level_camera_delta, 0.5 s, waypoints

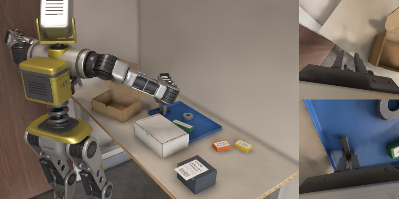R 83 849 1489, 0 100 0, 59 0 -81, 13. L -420 732 1621, 19 92 34, 85 2 -53, 31. Base. Camera 865, 0 46 89, 100 -1 0

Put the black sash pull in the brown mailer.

R500401482500460500496
